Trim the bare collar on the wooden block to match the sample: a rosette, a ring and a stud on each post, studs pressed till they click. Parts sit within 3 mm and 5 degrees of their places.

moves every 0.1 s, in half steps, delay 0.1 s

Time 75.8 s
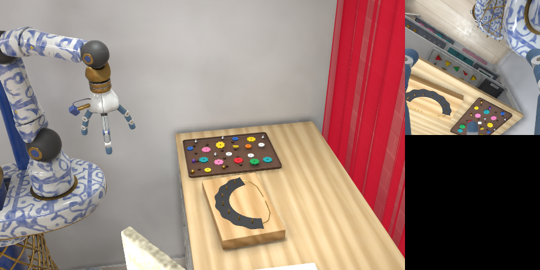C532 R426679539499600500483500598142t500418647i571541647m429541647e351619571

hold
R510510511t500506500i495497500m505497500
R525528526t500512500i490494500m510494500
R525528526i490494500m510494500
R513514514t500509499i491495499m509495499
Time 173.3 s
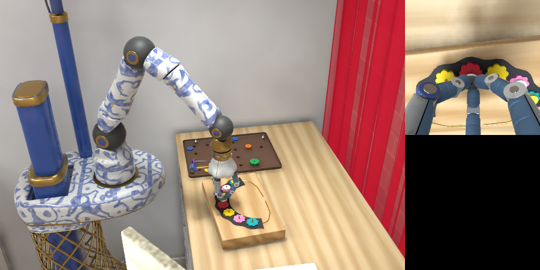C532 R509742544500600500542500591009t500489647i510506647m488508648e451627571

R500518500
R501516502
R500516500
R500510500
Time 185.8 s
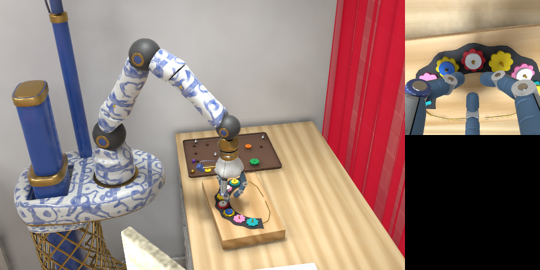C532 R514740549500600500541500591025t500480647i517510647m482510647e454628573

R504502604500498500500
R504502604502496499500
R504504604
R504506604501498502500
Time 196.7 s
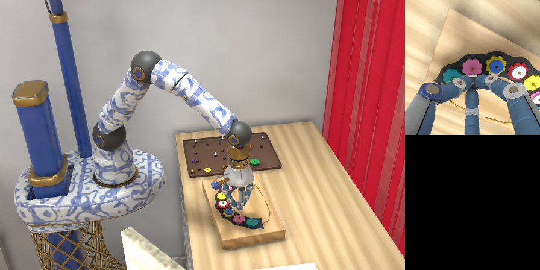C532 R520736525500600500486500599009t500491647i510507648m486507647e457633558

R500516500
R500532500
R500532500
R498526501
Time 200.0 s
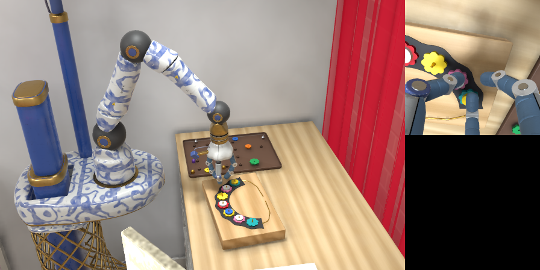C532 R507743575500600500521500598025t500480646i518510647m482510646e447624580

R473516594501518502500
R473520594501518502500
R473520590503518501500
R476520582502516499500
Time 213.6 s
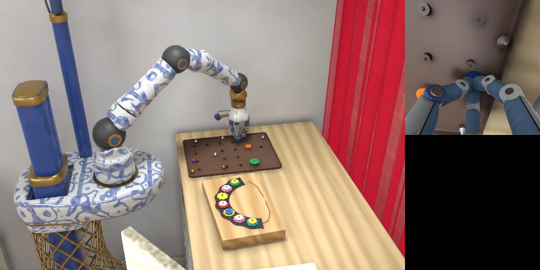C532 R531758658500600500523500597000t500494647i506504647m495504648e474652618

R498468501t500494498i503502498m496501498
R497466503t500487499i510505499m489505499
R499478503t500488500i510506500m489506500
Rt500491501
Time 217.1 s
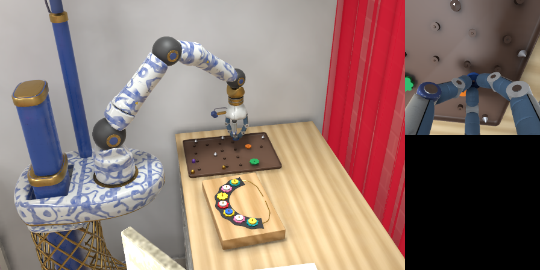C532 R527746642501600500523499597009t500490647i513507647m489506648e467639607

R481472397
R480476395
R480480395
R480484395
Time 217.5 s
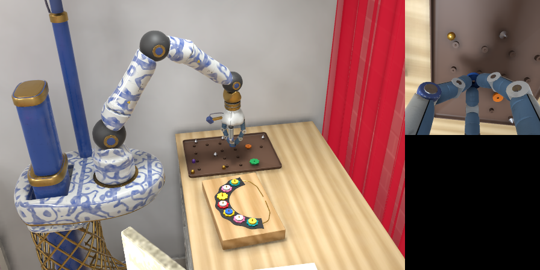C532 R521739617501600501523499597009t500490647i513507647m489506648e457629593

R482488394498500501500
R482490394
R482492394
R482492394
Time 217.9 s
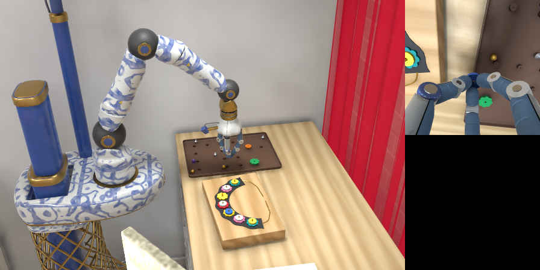C532 R517737596501600501523499597009t500490647i513507647m489506648e451626587

R482494394
R479498393
R481498398
R482498409
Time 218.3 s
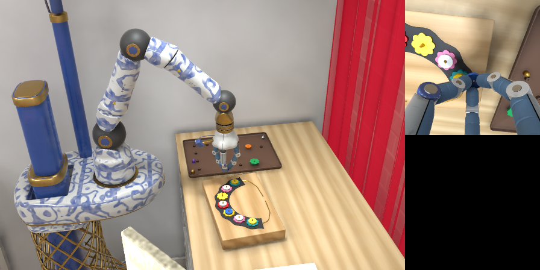C532 R512736570500600501523499597009t500490647i513507647m489506648e447624578

R485500425
R487500440
R492500460497500499500
hold
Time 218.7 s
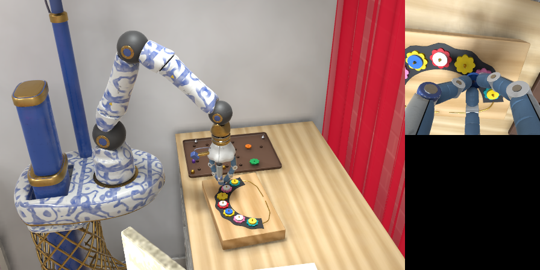C532 R508735555500600501523499597009t500490647i513507647m489506648e446624575

R499500498498500501500
hold
hold
R504516500
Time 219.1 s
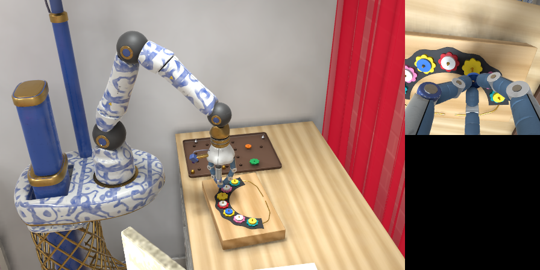C532 R508736554500600500523500597009t500490647i513507647m489506648e446624575

R506532499
R506534499
R500526500
R500520500
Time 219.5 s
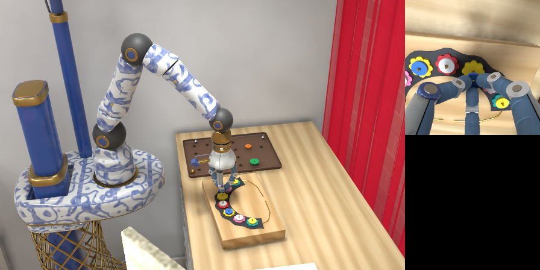C532 R509742554500600500523500597009t500490647i513507647m489506648e450626574

R500518500
R500516500
R500514500
R500510500
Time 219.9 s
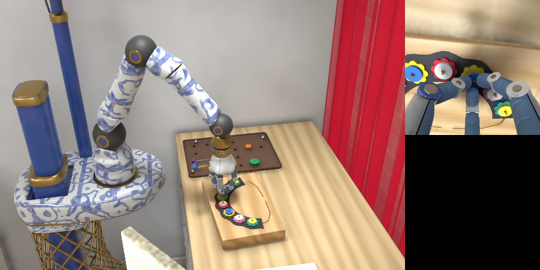C532 R509746554500600500523500597009t500490647i513507647m489506648e453627573

hold
hold
R500500500
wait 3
Rt500507497i490495495m510495494
Rt500497499i498500498m501500497
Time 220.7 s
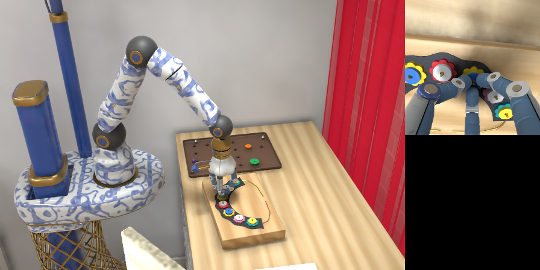C532 R509746554500600500523500597009t500490647i513507647m489506648e453627573

Rt500484500i510506499m489507499
Rt500479500i515509500m483511500
Rt500481500i516509500m482511500
Ri510506500m489506500
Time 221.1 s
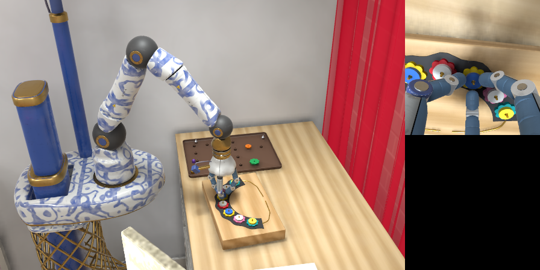C532 R509746554500600500523500597035t500474647i522513647m479512647e453627573

hold
Rt500496501i501501500
R500496500t500497501
R500484500
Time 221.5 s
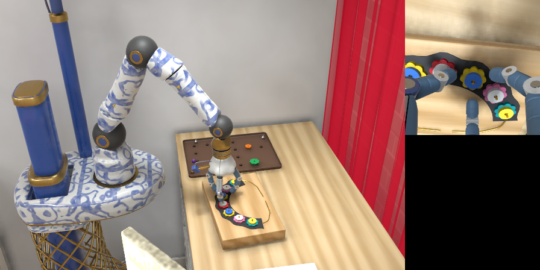C532 R509746554500600500523500597050t500468646i529517646m471516646e453627573

R500472504t500499500
R500466513t500501500
R503466525
R503474540
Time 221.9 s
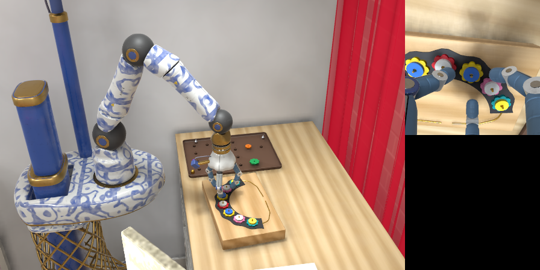C532 R509741555500600500523500597051t500466647i529517646m471516646e449626574

R502484543
R501492526
R501498506502500499500
R500500500
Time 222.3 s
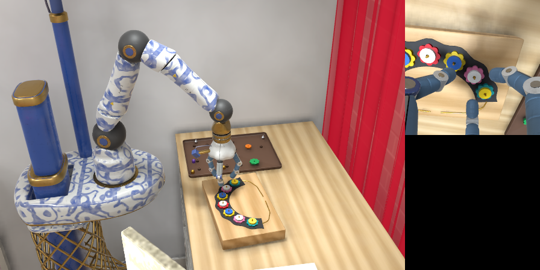C532 R510737563500600500523500597050t500467647i529517646m471516646e447624577

hold
Rt500498501i501501501m499501501
Rt500489503i509505503m491506503
Rt500473504i524514504m476514504
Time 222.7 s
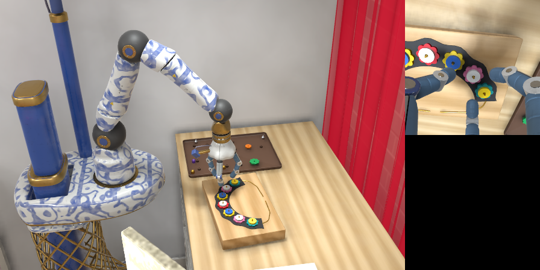C532 R510737563501600500523499597055t500464648i531518647m469518648e447624577

Rt500458500i535520501m465520501
Rt500462497i534519497m467519497
Rt500479496m478513495
Rt500489497
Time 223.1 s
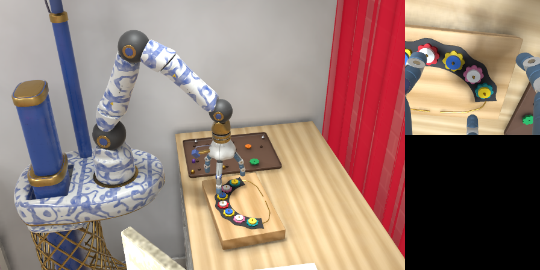C532 R510737563501600500523499597140t500421648i567539648m433539648e447624577

hold
hold
R499496503500502500500t500504500i499500500m502499500
R500492509500504500500t500514500i494497500m507496500
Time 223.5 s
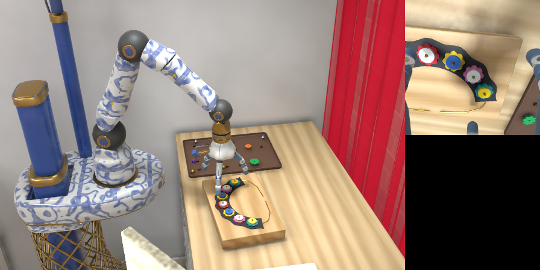C532 R510737563501600500523499597142t500417647i571541647m430541646e446624577

R500492515500506500500i490494500m511493500
R502496519500508500500t500511500i490494500m510494500
R502498523500508500500t500507500i491495500m510494500
R502500528500508500500t500506500i491495500m510494500
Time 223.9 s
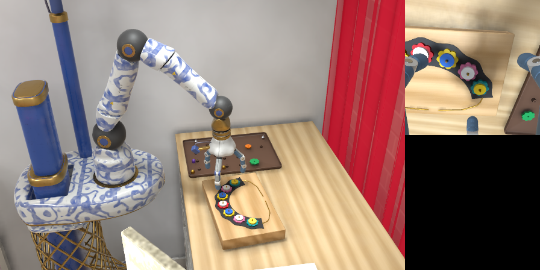C532 R510736567501600500528500596119t500432647i559534647m442534647e446624579

R501500530500510500500i490495500m510494500
R501502530500510500500t500505500i491495500m510494500
R502504528501510502500t500506500i491495500m510494500
R502504528501510502500t500508500i490494500m511494500
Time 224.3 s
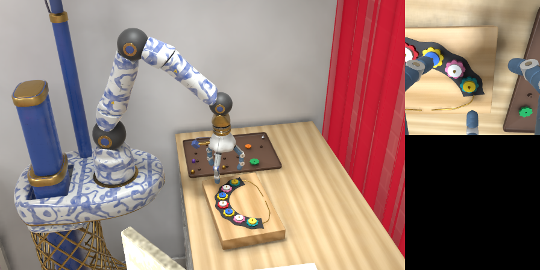C532 R510736573501600500534500594100t500438647i550529647m452527647e446624580

R502504528502510499500t500508500i490494500m510494497
R500506529502510499500t500509500i490494497m510494493
R500506529500510500500t500508500i490494492m511494489
R502506528500510500500t500508500i490494488m511494489
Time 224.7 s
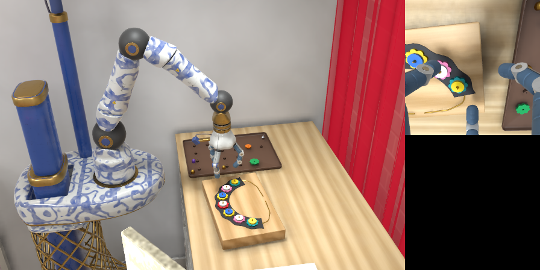C532 R511737580500600500543500590071t500450647i536521644m467519640e447624582

R500508529500510500500t500510496i490494489m510495493
R500508529500510500500t500512491i491495493m509495496
R502508528500510500500t500512489i491495497m508495499
R501508526502510499500t500511489i492495498m505497499
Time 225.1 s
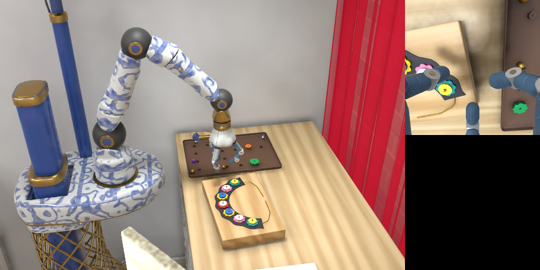C532 R511739586500600499550500587044t500463639i524514633m478513633e448625584

R501508526502508499500t500510493i495497499m505497499
R501510526501508502500t500508497i495497500m504498500
R502510528501510502500t500506499i496498500
R501512526500510500500t500505500i496498500m502499500
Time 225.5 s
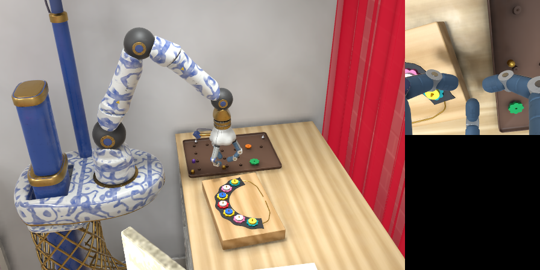C532 R512741592500600500556500583028t500474633i518510633m483510633e450626586

R501512526500510500500t500504500
R501512526502510499500t500506500
R503512525502510499500
R500512524500510500500t500501499i498498499m503498499
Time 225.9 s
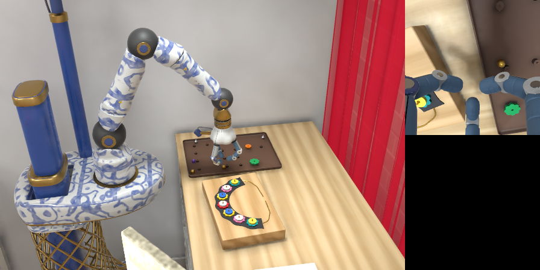C532 R512744597500600500562500578022t500480633i516509632m484509633e452627589

R500514524500510500500t500502498i495497497m505497497
R502516523500510500500t500501500i499499500m501499500
R502516523500510500500i502501501m498501501
R502516523502510499500
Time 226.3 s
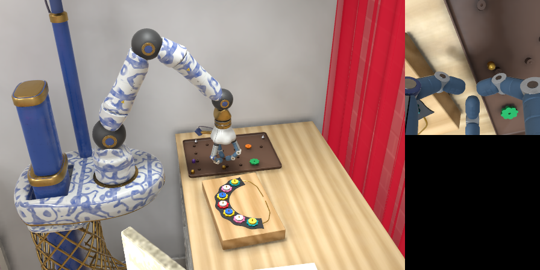C532 R513748603500600499568500573017t500482632i514508632m486508632e455628592

R499516522502510499500
R501518522500508500500
R502518519500508500500
R500516515500508500500
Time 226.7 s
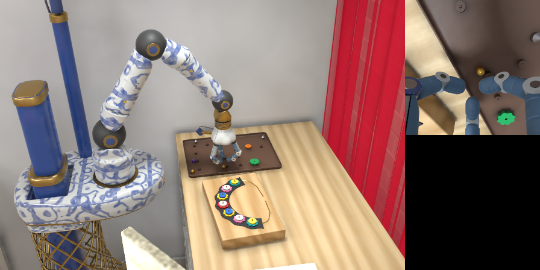C532 R513752607500600500573500568020t500482632i516509633m484509633e458630594

R499512512500506500500
R500508509500504500500
R500504504
R501502502502502499500
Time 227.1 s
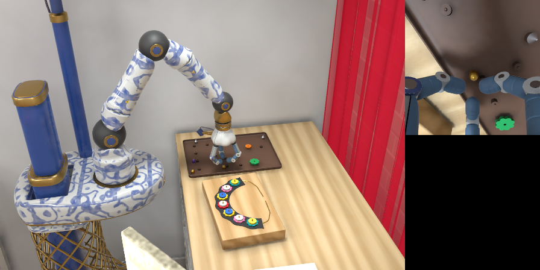C532 R513754609500600499575500566020t500482632i516509633m484509633e459631596

hold
R499500498500500500500
R499502498
R498516501
R497530503
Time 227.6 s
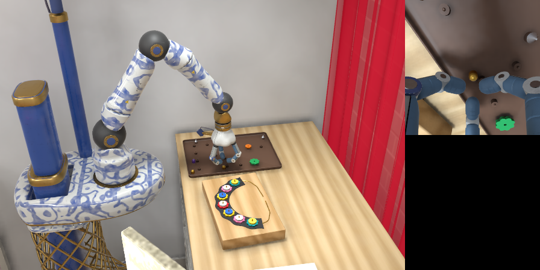C532 R513754609500600500576500565020t500482632i516509633m484509633e460632596

R499530503
R500524500
R500516500
R500510500
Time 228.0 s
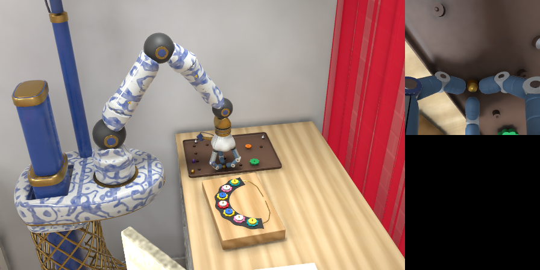C532 R513760610500600500576500566020t500482632i516509633m484509633e463634597

hold
hold
hold
Rt500505500i496498500m504497500
hold
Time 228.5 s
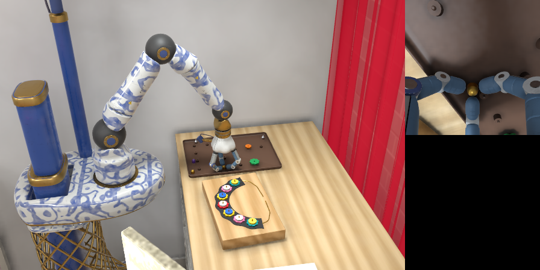C532 R513761610500600500576500566020t500482632i516509633m484509633e464635597

Rt500505500i496498500m505497500
Rt500504500i496498500m505498500
Rt500504500i496498500m505498500
Rt500499500i499500499m501500499
Rt500501498i497498497m503498497
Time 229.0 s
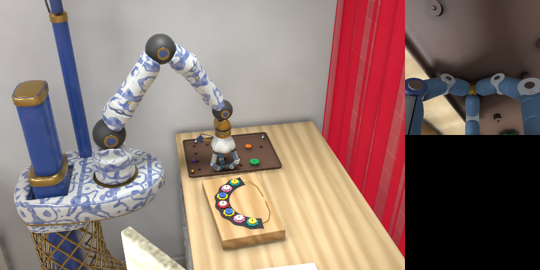C532 R513761610500600500576500566009t500488633i511506633m490506634e464634597

Rt500503497i494497495m506496495
Rt500505497i493496495m507496495
Rm507496495
R500494500
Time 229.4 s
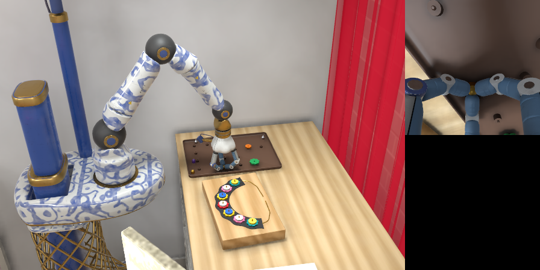C532 R513761610500600500576500566008t500488632i511506632m490505633e464634597

R500486500
R499478498
R499474498
R500466491
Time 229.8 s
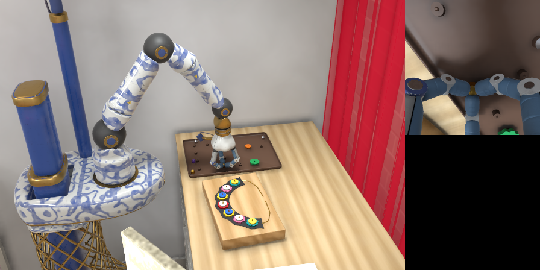C532 R513758610500600500576500566008t500488632i511506632m490506632e461632596

R502460475
R500454453
R501452436
R500456425
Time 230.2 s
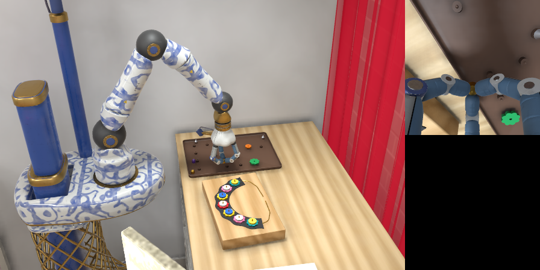C532 R513749602501600500576499566008t500488632i511506632m490506632e455628591

R501464416
R501472411
R502482409
R502488413498500501500
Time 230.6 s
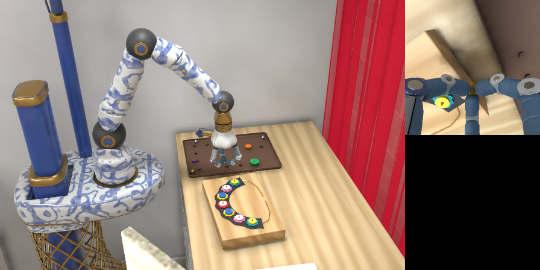C532 R513742584500600501575499566008t500488632i511506632m490506632e450626584

R502494420
R502496433
R502498446
R499500465
